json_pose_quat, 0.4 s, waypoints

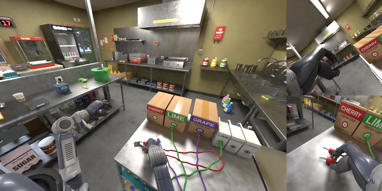R 484 139 17, 6 35 -94, 100 1 6, 14, tips 15 32 124, 24 61 126, 6 61 125, -10 40 64, -21 39 58. L 505 409 257, 70 -11 -70, -70 10 -71, 29, tips 15 -25 125, 24 -69 126, 7 -69 125, -10 -40 66, -22 -39 59. Base. Camera 118 32 638, 82 29 -49, 33 -94 0
{"right": {"position": [0.484, 0.139, 0.017], "rotation": [0.103, -0.688, -0.703, -0.147], "gripper": 0.014, "thumb": [0.015, 0.032, 0.124], "index": [0.024, 0.061, 0.126], "middle": [0.006, 0.061, 0.125], "ring": [-0.010, 0.040, 0.064], "little": [-0.021, 0.039, 0.058]}, "left": {"position": [0.505, 0.409, 0.257], "rotation": [0.249, -0.603, 0.699, -0.293], "gripper": 0.029, "thumb": [0.015, -0.025, 0.125], "index": [0.024, -0.069, 0.126], "middle": [0.007, -0.069, 0.125], "ring": [-0.010, -0.040, 0.066], "little": [-0.022, -0.039, 0.059]}, "base": [0.000, 0.000, 0.000]}

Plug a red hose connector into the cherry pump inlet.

{"right": {"position": [0.483, 0.138, 0.013], "rotation": [0.104, -0.689, -0.703, -0.142], "gripper": 0.000, "thumb": [0.020, 0.066, 0.110], "index": [0.021, 0.041, 0.118], "middle": [0.005, 0.045, 0.117], "ring": [-0.010, 0.040, 0.061], "little": [-0.020, 0.040, 0.055]}, "left": {"gripper": 0.030, "thumb": [0.014, -0.025, 0.125], "index": [0.024, -0.070, 0.126]}}
